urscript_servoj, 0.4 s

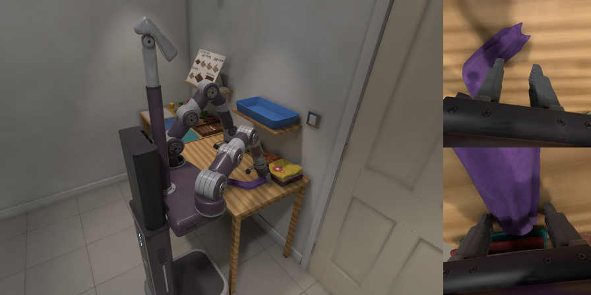R joints -27 72 -4 76 -31 19 56, 591 39 17, 38 0 -93, 0 100 0, 75. L joints -4 35 -3 126 0 22 -12, 397 164 130, -1 0 -100, 27 96 0, 38. Torso joints 682. Base. Camera -328 -836 951, 48 72 -50, 84 -55 2
servoj([-0.4715, 1.2611, -0.0767, 1.3221, -0.5490, 0.3294, 0.9699]) # right
rq_move(51) # right
servoj([-0.0725, 0.6121, -0.0563, 2.2020, 0.0068, 0.3886, -0.2070]) # left
rq_move(151) # left
set_torso([0.682])
set_base([0.000, 0.000, 0.0000])

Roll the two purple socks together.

servoj([-0.4714, 1.2656, -0.0775, 1.3164, -0.5488, 0.3334, 0.9692]) # right
rq_move(70) # right
servoj([-0.0725, 0.6134, -0.0567, 2.2002, 0.0069, 0.3902, -0.2071]) # left
